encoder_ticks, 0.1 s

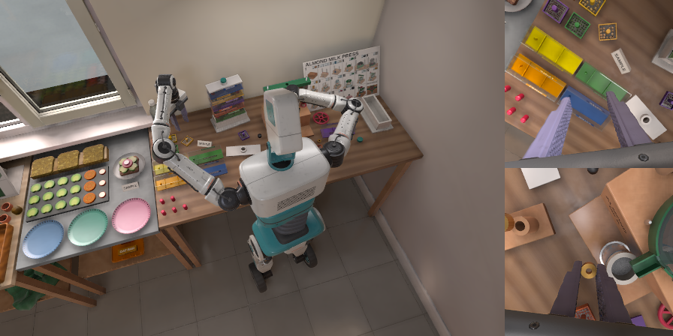R joints 81 53 -69 115 -89 104 19, 410 -235 128, 0 1 -100, 66 -75 0, 22. L joints 124 34 -107 62 113 -106 -120, 540 290 308, 0 0 -100, 56 -83 0, 53. Torso joints 387. Base. Camera -506 325 1391, 51 -18 -84, -41 -91 -5
2973,2657,1262,3353,1037,3236,2264,22,3457,2440,835,2750,3330,842,688,53,387,0,0,2048

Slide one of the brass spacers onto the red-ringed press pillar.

2974,2655,1262,3355,1038,3238,2267,16,3458,2445,835,2756,3330,844,690,53,387,8,0,2012
